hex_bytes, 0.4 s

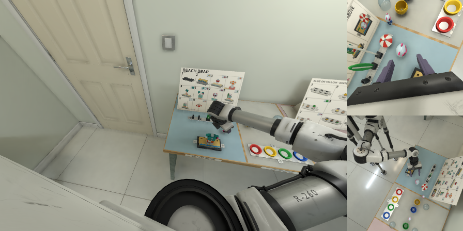R 292 532 407, 48 84 24, 45 0 -89, 61. Base. Head 19 47. Camera 1424, 0 73 68, 100 0 0

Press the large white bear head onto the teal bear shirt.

8C07A19D69837E159C651800800800800800
